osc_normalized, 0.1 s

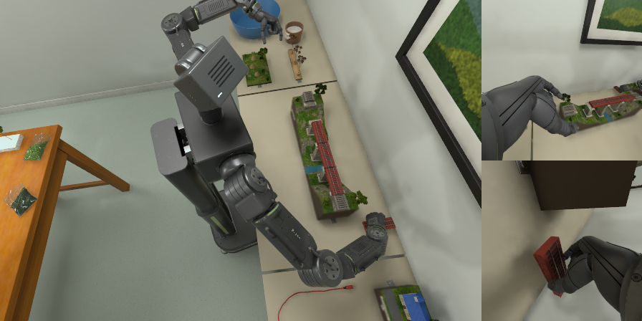R 550 -416 58, 61 -24 -76, 21 97 -14, 25, tips 13 12 105, 13 63 105, 5 37 59, -8 34 53, -18 33 48. L 401 371 433, -12 -70 -71, -98 17 0, 37, tips 12 -6 105, 12 -73 106, 6 -36 62, -9 -33 55, -18 -33 50. Base. Camera 44 -435 1115, 6 44 -90, 94 -33 -10

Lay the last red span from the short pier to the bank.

[0.011, 0.033, 0.141, 0.001, 0.023, 0.051, 0.75, 0.000, 0.000, 0.000, 0.000, 0.000, 0.000, 0.000, 0.000, -0.010, 0.000, 0.000, -0.007, 0.000, 0.000, 0.000, 0.000, 0.000, 0.000, 0.000, 0.000, 0.000, 0.09, 0.000, 0.000, 0.000, 0.000, 0.000, 0.000, 0.000, 0.000, 0.000, 0.000, 0.000, 0.000, 0.000, 0.000, 0.000, 0.000, 0.000, 0.000]
